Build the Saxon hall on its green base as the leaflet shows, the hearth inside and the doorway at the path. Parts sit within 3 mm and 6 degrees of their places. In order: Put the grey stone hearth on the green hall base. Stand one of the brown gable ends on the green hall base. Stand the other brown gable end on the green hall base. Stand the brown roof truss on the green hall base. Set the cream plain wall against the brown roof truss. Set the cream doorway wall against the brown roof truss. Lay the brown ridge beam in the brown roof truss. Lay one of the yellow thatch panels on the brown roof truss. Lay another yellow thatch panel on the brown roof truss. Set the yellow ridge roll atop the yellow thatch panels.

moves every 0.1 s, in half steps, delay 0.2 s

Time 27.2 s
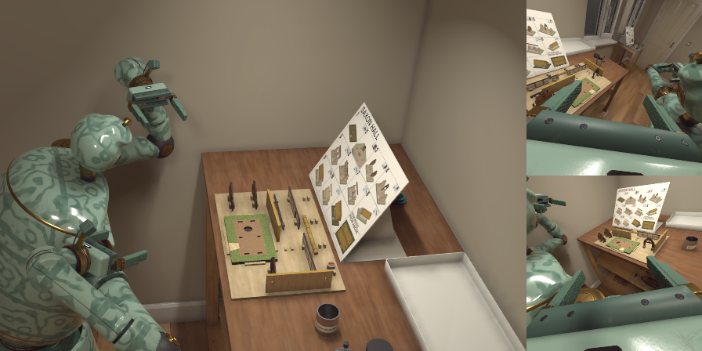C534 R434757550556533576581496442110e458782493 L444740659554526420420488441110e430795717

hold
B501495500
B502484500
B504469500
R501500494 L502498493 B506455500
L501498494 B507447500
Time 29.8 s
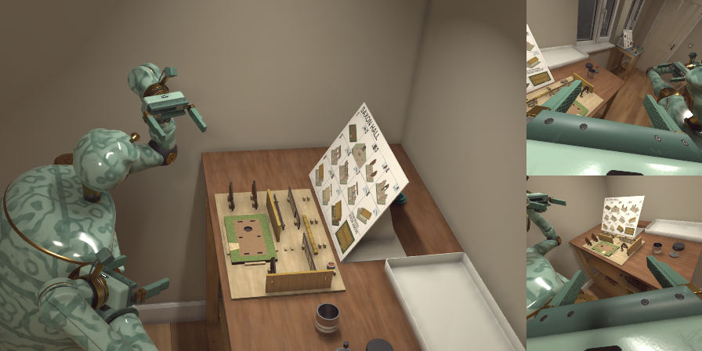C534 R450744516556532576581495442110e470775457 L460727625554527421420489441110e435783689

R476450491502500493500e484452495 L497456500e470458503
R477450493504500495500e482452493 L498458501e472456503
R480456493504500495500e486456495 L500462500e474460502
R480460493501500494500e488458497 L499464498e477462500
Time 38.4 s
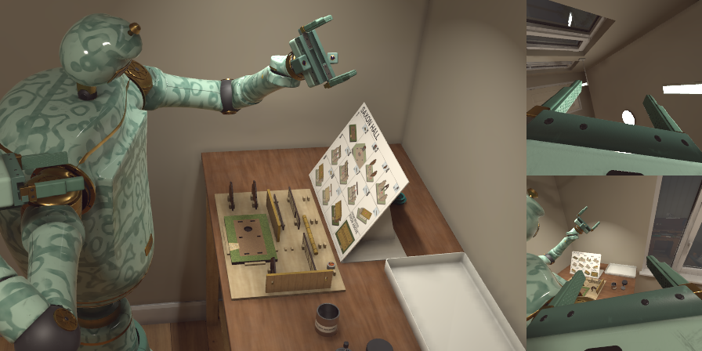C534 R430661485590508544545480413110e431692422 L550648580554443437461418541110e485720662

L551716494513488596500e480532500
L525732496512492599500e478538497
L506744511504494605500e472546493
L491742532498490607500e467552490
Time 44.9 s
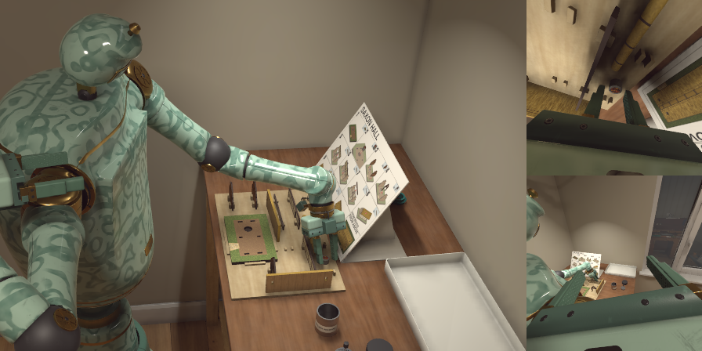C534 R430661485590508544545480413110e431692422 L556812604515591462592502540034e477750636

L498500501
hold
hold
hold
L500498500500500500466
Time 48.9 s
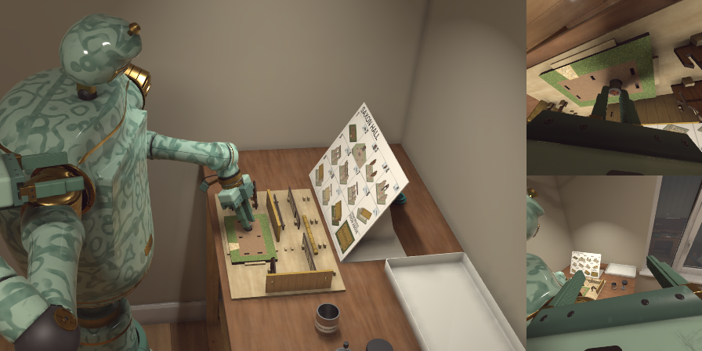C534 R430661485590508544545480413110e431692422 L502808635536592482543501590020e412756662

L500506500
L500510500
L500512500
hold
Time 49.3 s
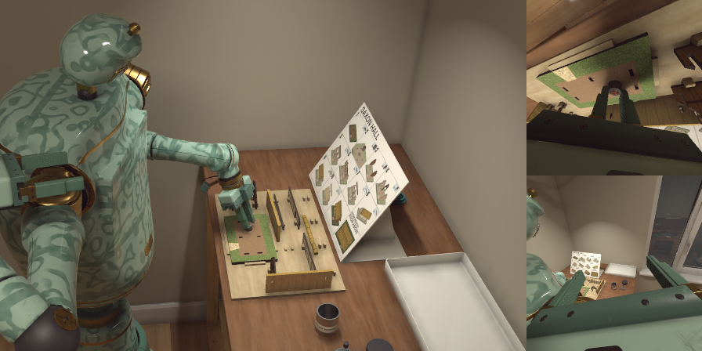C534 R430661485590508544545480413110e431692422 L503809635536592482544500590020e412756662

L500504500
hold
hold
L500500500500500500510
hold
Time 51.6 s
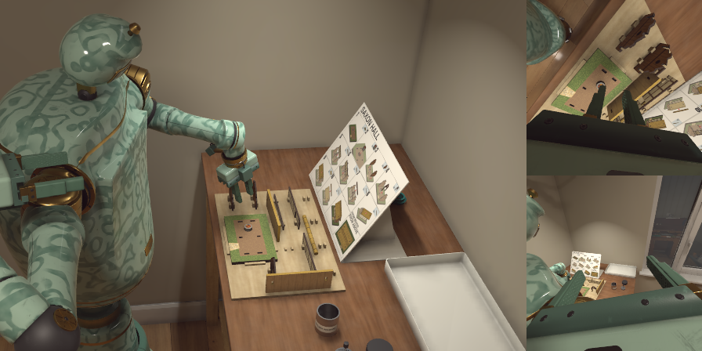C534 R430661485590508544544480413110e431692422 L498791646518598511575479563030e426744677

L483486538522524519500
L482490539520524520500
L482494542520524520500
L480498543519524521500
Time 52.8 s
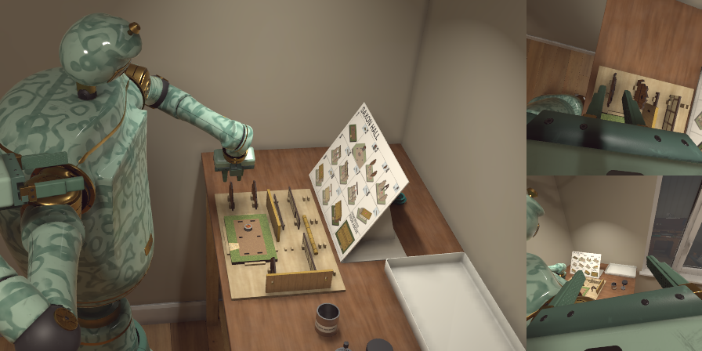C534 R430661485590508544545480413110e431692422 L488792668493590542599500517030e433732686

hold
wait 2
L500510500500502500488
L501522502
L500534500
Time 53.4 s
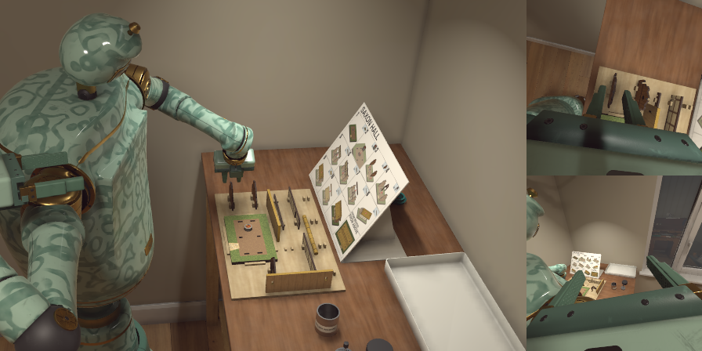C534 R430661485590508544544480413110e431692422 L488793668493590542599500517030e433733685

L500536500
L500530500
L500522500e494518489
hold
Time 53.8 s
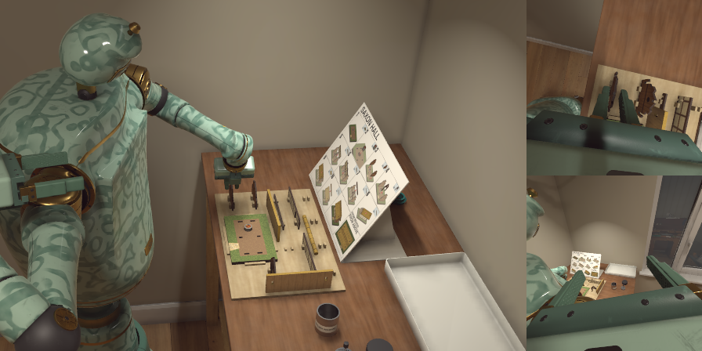C534 R430661485590508544545480413110e431692422 L488800668492590542599501516018e432736683

hold
hold
hold
L500500500500500500482
hold
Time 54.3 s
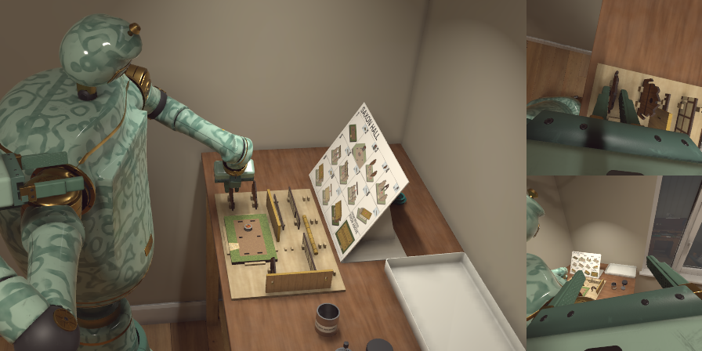C534 R430661485590508544544480413110e431692422 L488802668493590542599501516018e431739682

hold
hold
hold
hold
L500486500
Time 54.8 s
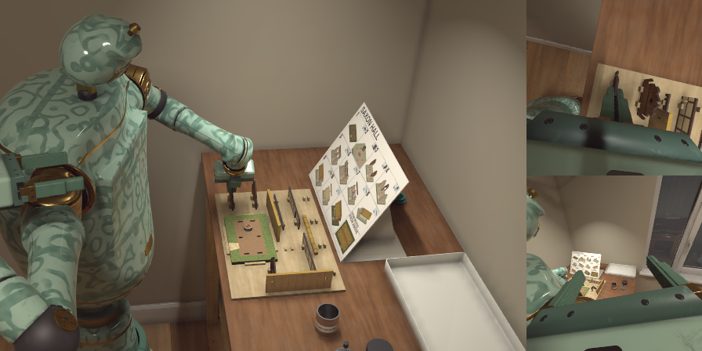C534 R430661485590508544544480413110e431692422 L488802668493590543599501516003e431739682

L500474500500502500500
L500468500500506500500
L502468499500512500500
L505470494500522500500
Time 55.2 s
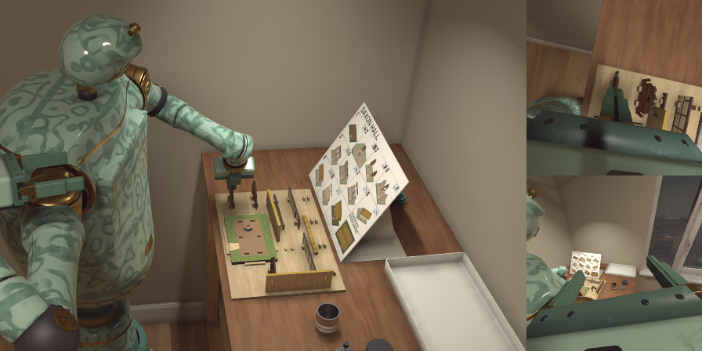C534 R430661485590508544545480413110e431692422 L489799668493590542599501515003e432737683

L507472490501532502500
L509478486500536500500e495490506
L511484482500538500500
L511488479500538500500
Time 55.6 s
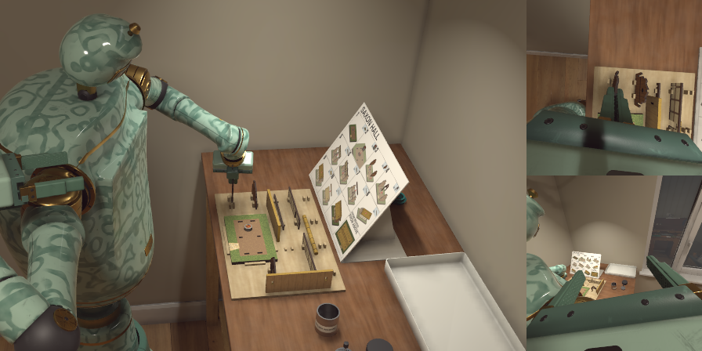C534 R430661485590508544544480413110e431692422 L490792666500590543600501497003e432733685

L514490479500538500500
L513494478500538500500
L511496479500540500500
L511498479499540498500
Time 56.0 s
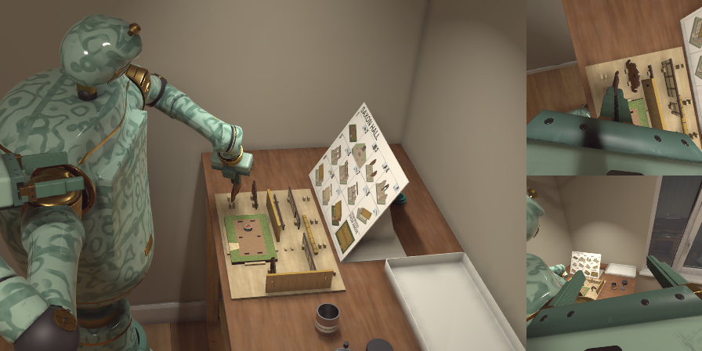C534 R430661485590508544544480413110e431692422 L493790662512590541595501470003e431731686

L511498479497538500500
L511500479500538500500e495492504
L511502479500538500500
L510504477500538500500
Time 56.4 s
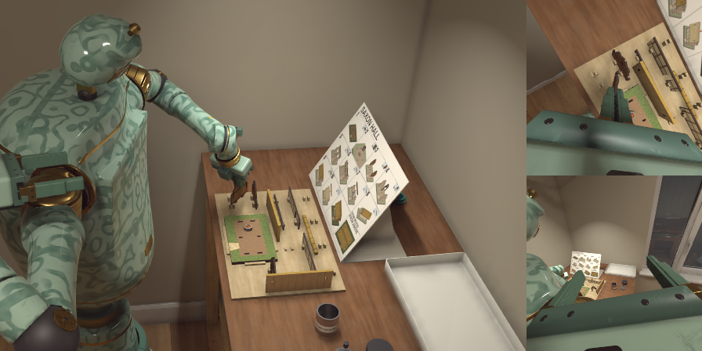C534 R430661485590508544544480413110e431692422 L495790658523591536583501444003e431729688

L510504477499538498500
L510504477499538498500
L510506477499540498500
L510510477500540500500
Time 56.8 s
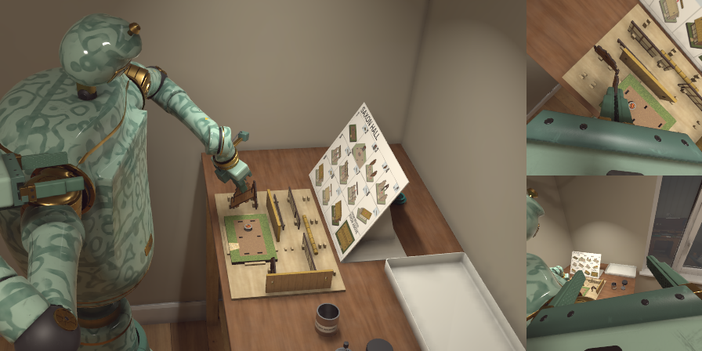C534 R430661485590508544545480413110e431692422 L497791653532591528565501424003e431727689

L510512477500538500500
L509514478500538500500
L507516480499536498500
L505520484499532498500
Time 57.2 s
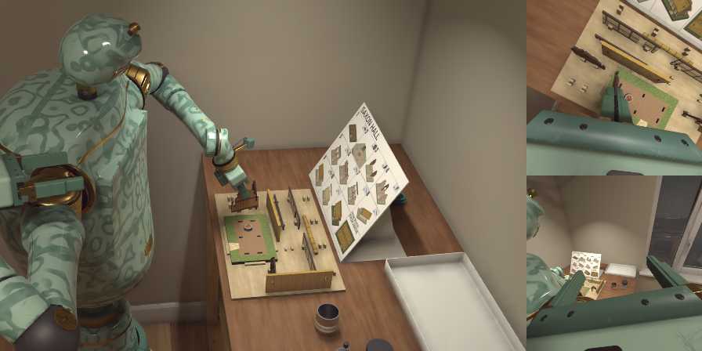C534 R430661485590508544545480413110e431692422 L499793649537591520544502410003e432724690

L504518489500526500500e497502500
L502514493500518500500
L500510497498512501500
hold
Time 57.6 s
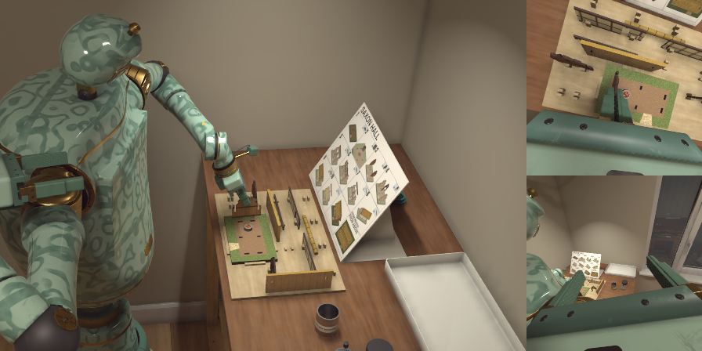C534 R430661485590508544544480413110e431692422 L501797645541591510520501402003e432723690

hold
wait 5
L500502500
L501502502
L501504502
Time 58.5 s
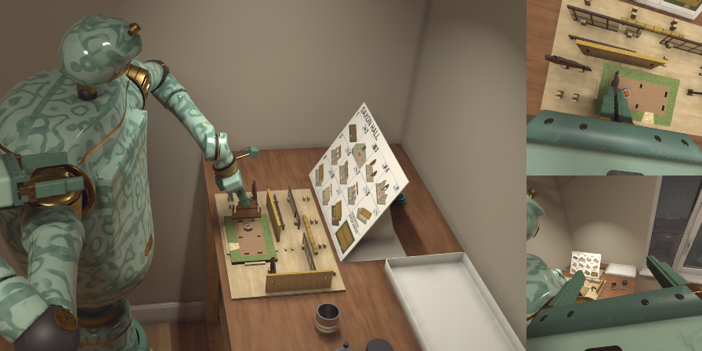C534 R430661485590508544545480413110e431692422 L501798645541591507516501401003e432722691

L501504502
L500506500
L498508501
L498510501
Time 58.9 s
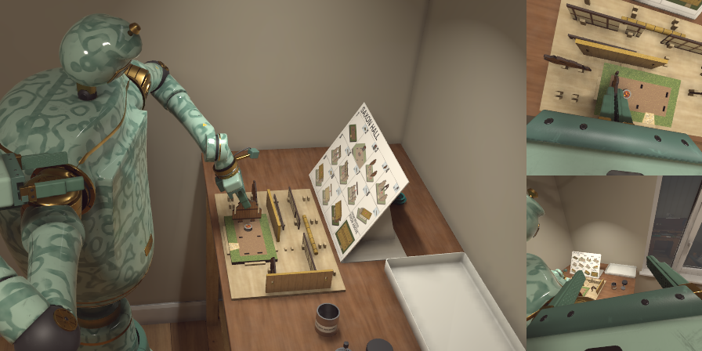C534 R430661485590508544545480413110e431692422 L501799645541591507516501401003e432723690

L500510500
L500508500
hold
hold
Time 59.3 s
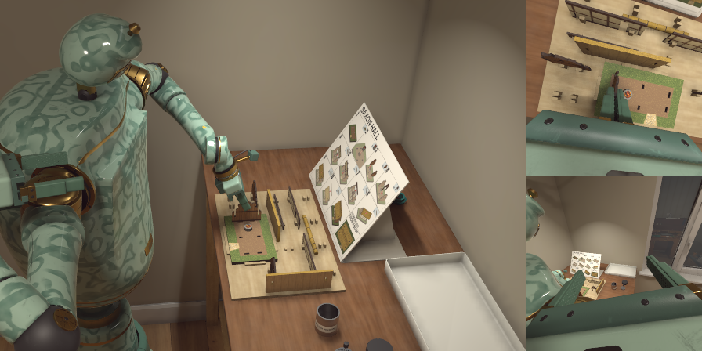C534 R430661485590508544545480413110e431692422 L501801645541591507517501401003e431724690

L500502500500500500515
hold
hold
hold
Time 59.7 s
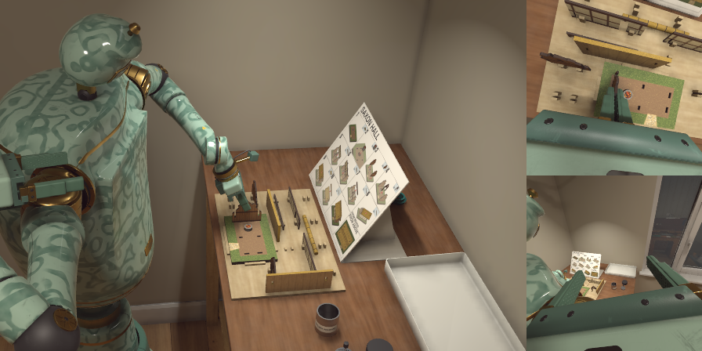C534 R430661485590508544544480413110e431692422 L501801645541591508517501401003e431725690

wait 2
L498488501500494500500
L498476501500488503500
L498460501496480505500
L498450501495472506500
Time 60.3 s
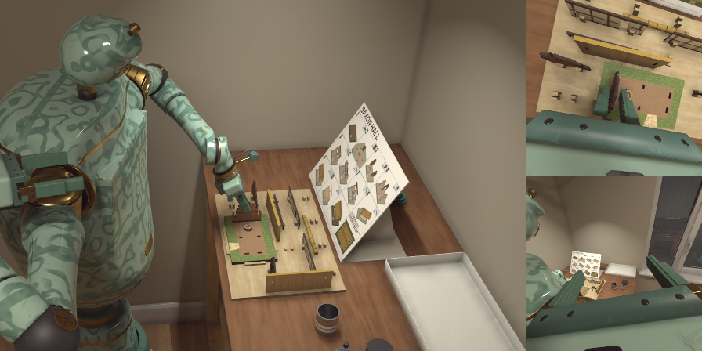C534 R430661485590508544545480413110e431692422 L501801646541591508518501402018e431725690

L498446501495464506500
L497446502496462508500
L498448504496460508500
L499452506498460507500
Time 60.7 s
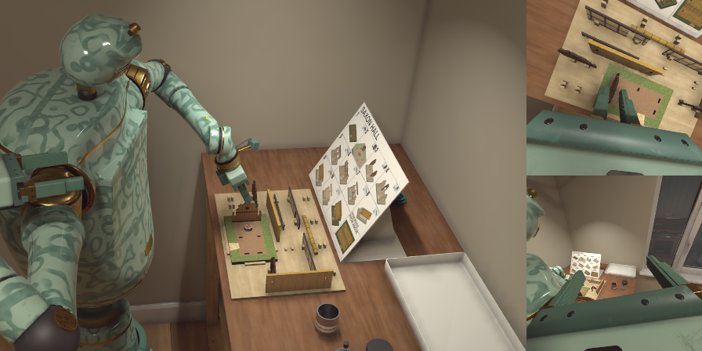C534 R430661485590508544544480413110e431692422 L500792646536592512533499406018e434722691

L500456510498460507500e519504495
L502458516499460506500e520498497
L504462522499460506500e520492500
L506466528501462504500
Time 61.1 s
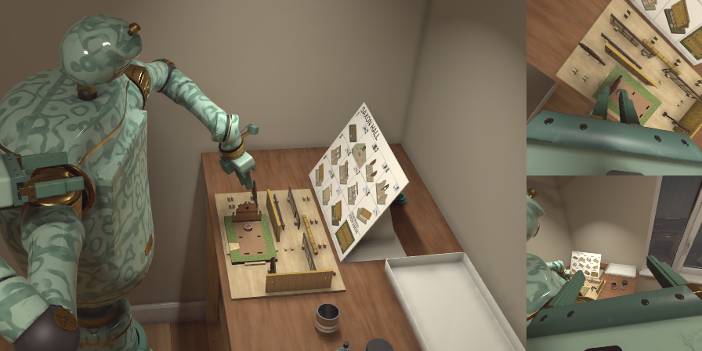C534 R430661485590508544544480413110e431692422 L500781647527594520561499421018e438722690

L508476534502462503500
L510484540502460503500
L510496543502460503500
L512504542504460502500
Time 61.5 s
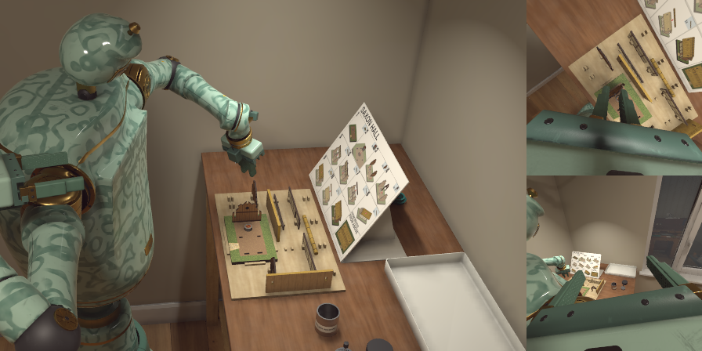C534 R430661485590508544545480413110e431692422 L501774651519595525579501438018e442719690

L512514542504462499500
L510522540504462499500
L508530537507462500500
L509534531509462498500
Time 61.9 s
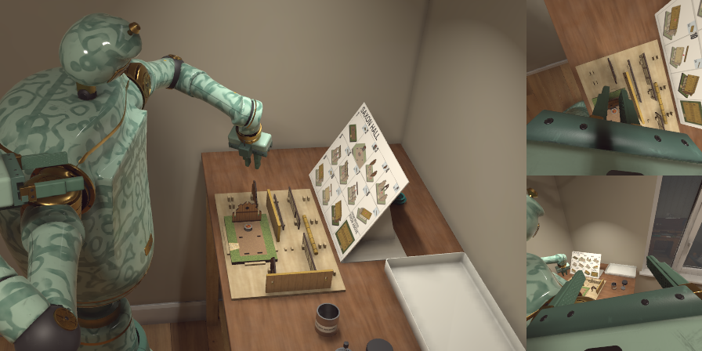C534 R430661485590508544545480413110e431692422 L504774661508594532594503467018e444718690

L505542526509462498500e508540481
L504548522508462497500
L502548516508468497500
L500542510508474497500
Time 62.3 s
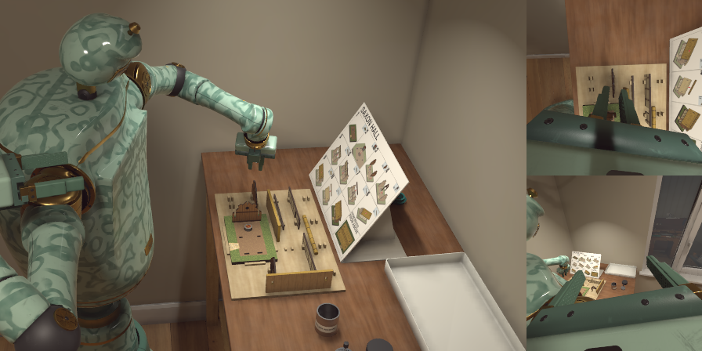C534 R430661485590508544545480413110e431692422 L506782668499592538600503494018e446724687

L499532506506482498500
L500522503504488499500
L498510501
hold
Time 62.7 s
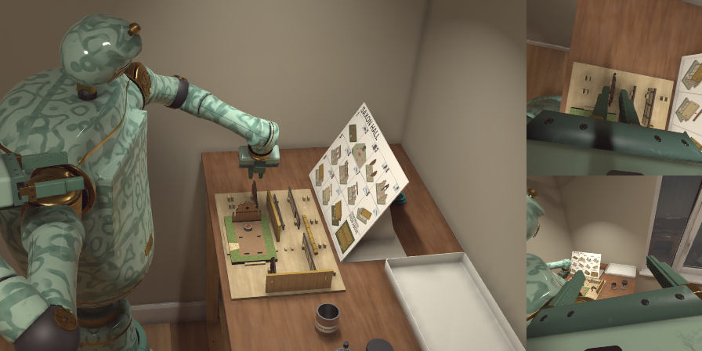C534 R430661485590508544544480413110e431692422 L506791670493590542599501514018e447731683

hold
hold
hold
L500512500
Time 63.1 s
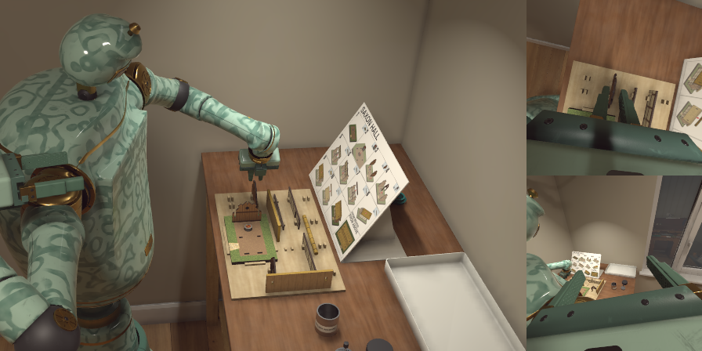C534 R430661485590508544544480413110e431692422 L506792671492590543599501516018e448732683

L500524500499500498500
L500534500
L500538500
L500532500
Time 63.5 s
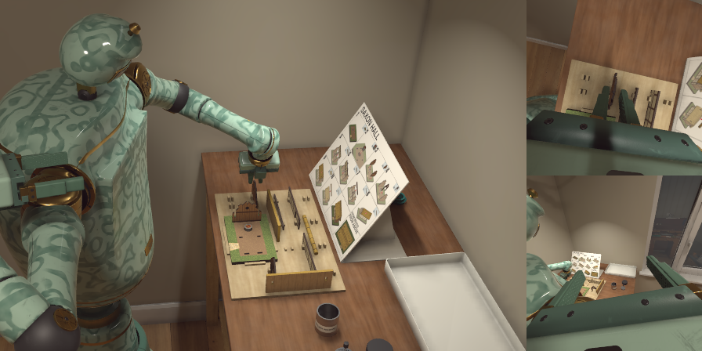C534 R430661485590508544545480413110e431692422 L506795671492590542599501516018e447733682

L500522500
L500510500
hold
hold
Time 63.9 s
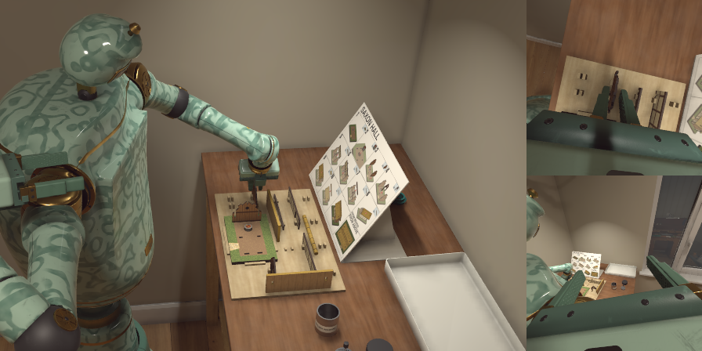C534 R430661485590508544545480413110e431692422 L506801671492590542599501516018e447736680

L500500500500500500482
hold
hold
hold
hold
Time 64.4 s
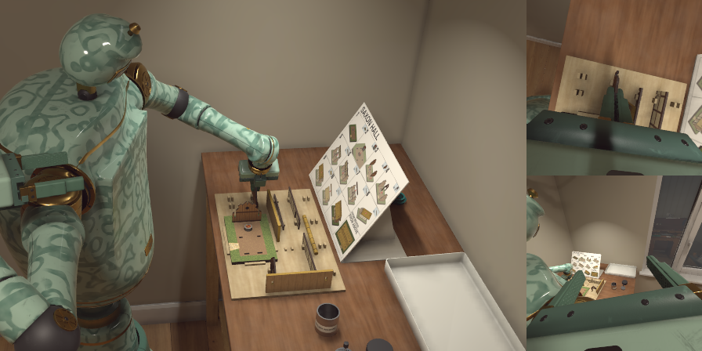C534 R430661485590508544544480413110e431692422 L506802671492590542599501516003e447736680

hold
L500486500
L499470498500502500500
L499446496500512500500
L502430489500522500500e497468522
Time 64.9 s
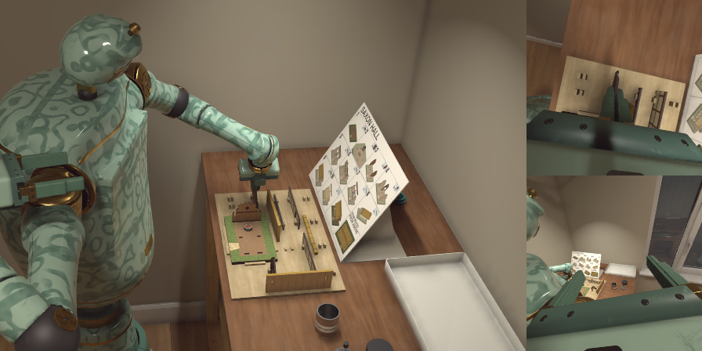C534 R430661485590508544545480413110e431692422 L506801671492590542599501516003e447736680

L501428479500530500500e499470518
L502436466498534501500
L500448454500536503500
L501460449501538502500
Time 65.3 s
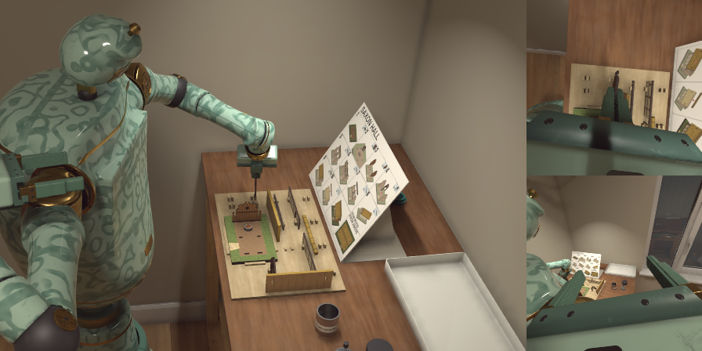C534 R430661485590508544544480413110e431692422 L506786667500590543600500499003e446730684

L500470447500538500500
L500478444500536500500
L499486443500536500500
L499490443500538500500
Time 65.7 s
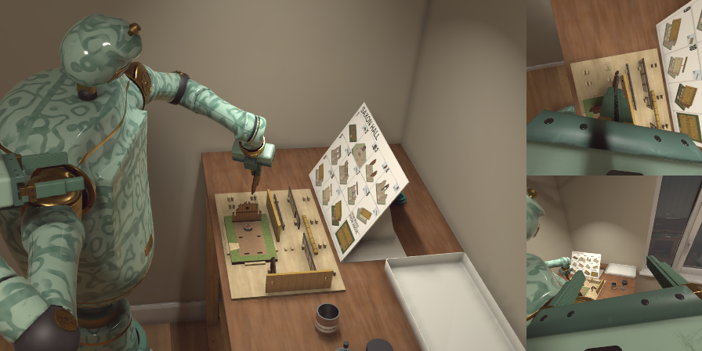C534 R430661485590508544544480413110e431692422 L506778657511590541596501472003e448728685

L500496444500538500500e504526482
L500500444500536500500e503530480
L499502443500536500500e503530480
L499504443500538500500e503528480
